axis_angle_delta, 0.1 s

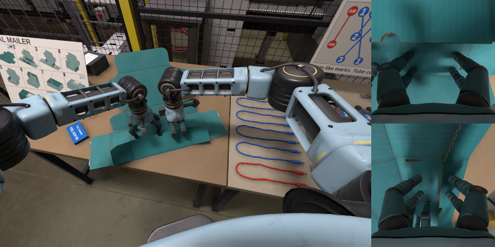R 476 -83 43, -2 0 -100, -100 -1 2, 47, tips 19 -28 131, 19 35 131, -19 34 131, -19 -28 131. L 511 32 17, 1 0 -100, -1 100 0, 71, tips 18 43 131, 19 -44 132, -19 -43 132, -19 42 131. Base. Camera 114 -21 567, 57 -16 -81, -28 -96 0

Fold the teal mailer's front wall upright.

right position: 0.8 -0.1 -1.9; rotation: -0.11 -0.97 -0.22 1.2; gripper: 3.3; thumb: 0.0 0.0 0.0; index: 0.0 -1.5 -0.1; middle: 0.0 -1.4 -0.1; ring: 0.0 0.0 0.0
left position: -0.2 0.0 -1.3; rotation: 0.35 0.72 -0.60 0.4; gripper: 6.1; thumb: 0.1 -0.6 0.0; index: 0.0 0.7 0.0; middle: 0.0 0.7 0.0; ring: 0.0 -0.7 0.0
base: 0.0 0.0 0.0
